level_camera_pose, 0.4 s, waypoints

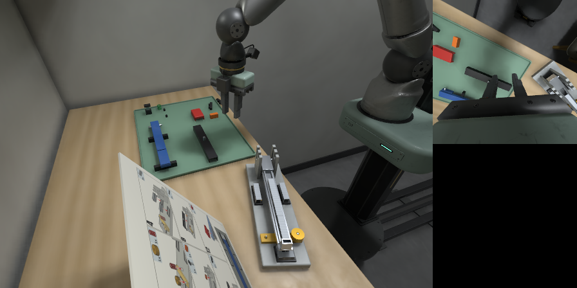R 34 346 587, 0 100 0, 77 0 -64, 31. Camera 469, -2 62 78, 100 2 0
R509586397500600500577500436031

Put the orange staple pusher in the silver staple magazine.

R498589428499600500551500414031
